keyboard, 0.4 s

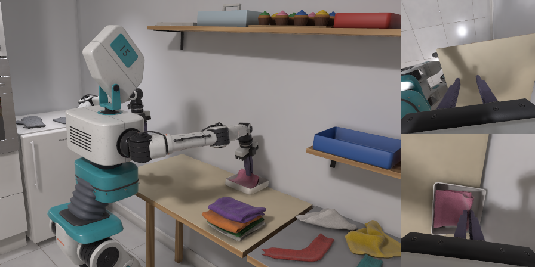R 279 666 1600, 20 96 21, 67 -29 68, 8. L -293 556 1688, 13 99 -12, 70 0 71, 48. Base. Camera 1514, 1 28 96, 100 -4 0

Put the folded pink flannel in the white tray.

R> d2 w1 x3
